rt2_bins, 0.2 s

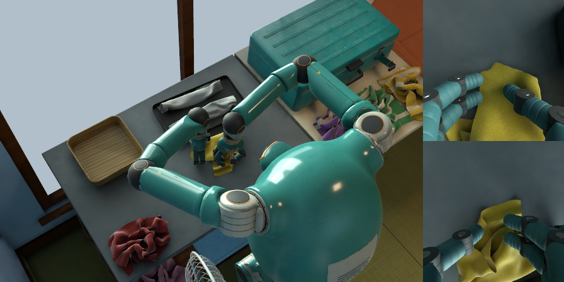R 326 60 861, 1 3 -100, 43 90 3, 22, tips 0 -20 146, 12 19 147, -12 19 147. L 431 120 797, -2 2 -100, 90 -44 -2, 22, tips 0 19 145, 12 -20 147, -12 -20 147. Base. Camera -393 620 2466, 43 -29 -85, -53 -85 2

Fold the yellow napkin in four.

0 128 128 128 128 128 128 210 128 128 128 128 128 128 128 128 128 128 128 128 128 128 128 227 128 124 128 128 132 128 128 132 128 128 128 128
